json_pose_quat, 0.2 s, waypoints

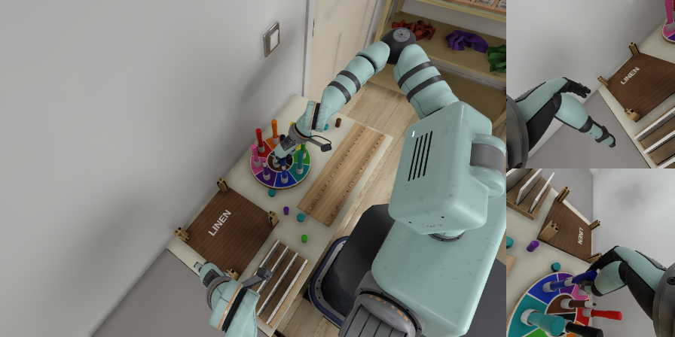R 482 -62 912, 12 -7 -99, 50 87 0, 6, tips 13 27 104, 13 54 105, 6 37 55. L 397 329 1005, 0 0 -100, -100 0 0, 81, tips 13 10 103, 18 -89 104, 3 -90 105. Base. Camera 223 294 1684, 37 -32 -87, -80 -59 -12
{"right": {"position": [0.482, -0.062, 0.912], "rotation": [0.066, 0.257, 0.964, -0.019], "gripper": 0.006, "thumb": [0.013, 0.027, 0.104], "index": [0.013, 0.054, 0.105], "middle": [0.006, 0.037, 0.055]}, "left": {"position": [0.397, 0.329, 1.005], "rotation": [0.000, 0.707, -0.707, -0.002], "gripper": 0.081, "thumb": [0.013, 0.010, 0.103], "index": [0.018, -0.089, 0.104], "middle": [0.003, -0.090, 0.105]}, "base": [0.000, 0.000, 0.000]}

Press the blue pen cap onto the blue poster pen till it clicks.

{"right": {"position": [0.482, -0.063, 0.912], "rotation": [0.065, 0.257, 0.964, -0.018], "gripper": 0.000, "thumb": [0.013, 0.034, 0.103], "index": [0.014, 0.048, 0.103], "middle": [0.006, 0.038, 0.055]}}
